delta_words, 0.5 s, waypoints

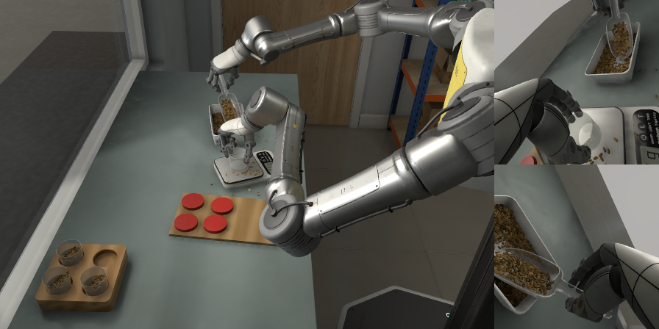R -80 757 1417, -11 94 33, -95 1 -32, 15, tips 16 35 134, 25 66 135, 7 66 134, -11 47 60. L -28 794 1080, 0 100 -1, 82 0 -57, 46, tips 13 -17 134, 26 -80 136, 7 -79 135, -11 -46 60. Base. Camera 863, 0 61 79, 100 0 0

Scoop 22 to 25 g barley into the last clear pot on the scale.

R right 4 down 29 near 47 tipnear 10 tipright 4 close 14t497523491i498487496m499490496r500499500 L down 4 near 1 tipaway 0 close 15t501486498i499506499m500507498r500500500 B500500500
